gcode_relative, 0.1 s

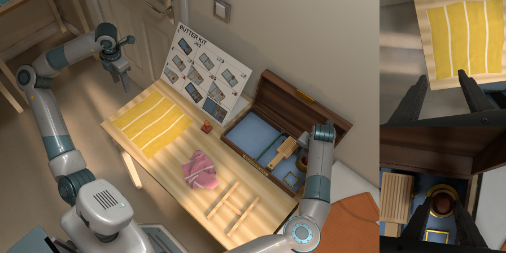R 797 -285 60, 17 0 -98, 0 -100 0, 42. L 456 438 230, 0 0 -100, 0 -100 0, 60. Base. Camera 74 -357 1259, 36 38 -85, 70 -71 -2

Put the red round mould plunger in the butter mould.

T1 G91 G1 X0.0 Y0.0 Z0.0 A0.0 B0.0 C0.0 S45.8
